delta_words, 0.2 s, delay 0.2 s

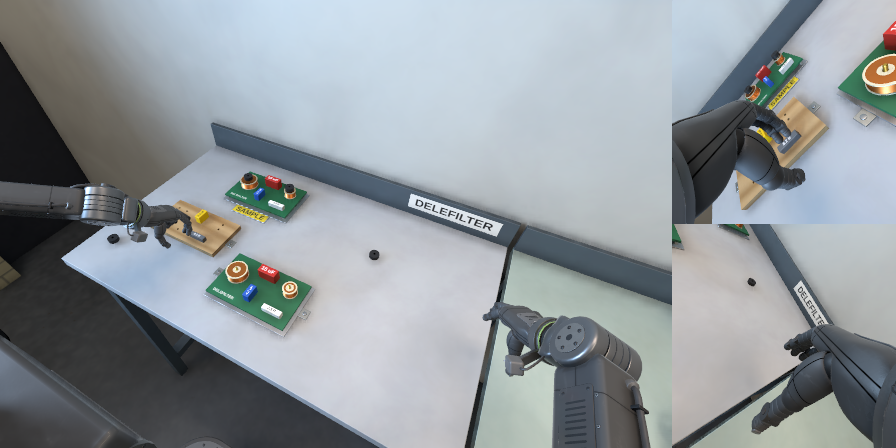R 303 578 270, 0 100 0, -5 0 100, 81, tips 13 -10 103, 18 89 104, 3 90 105, -11 90 102, -24 88 86. L -378 642 562, 0 100 2, -57 1 -82, 41, tips 12 -12 104, 20 -66 105, 5 -66 105, -8 -34 55, -18 -32 50. Base. Camera 731, 2 72 69, 100 -2 0

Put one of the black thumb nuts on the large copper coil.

R right 0 L left 151 down 12 away 42 cw 5 close 1t500500500i500500500m500500500r500500500l500500500 B500500500
